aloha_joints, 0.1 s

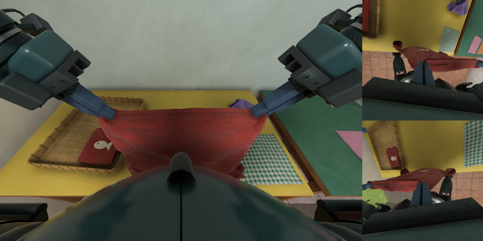R joints 97 65 -54 137 124 -88 80, 271 -152 421, 11 44 -89, 4 -90 -43, 3. L joints 92 62 -49 138 122 -90 82, 268 145 417, 10 -43 -90, -5 -90 43, 4. Torso joints 445. Base. Head 0 50. Camera 106 0 589, 64 0 -77, 0 -100 0
[1.614, 1.086, -0.859, 2.406, 2.134, -1.576, 1.430, 0.03, 1.693, 1.139, -0.935, 2.396, 2.160, -1.544, 1.394, 0.03, 0.445, 0.000, 0.000, 0.000, 0.000, 0.873]

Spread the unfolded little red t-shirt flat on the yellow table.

[1.674, 1.099, -0.812, 2.388, 2.245, -1.582, 1.460, 0.03, 1.763, 1.163, -0.906, 2.379, 2.278, -1.542, 1.403, 0.04, 0.445, 0.000, 0.000, 0.000, 0.000, 0.873]
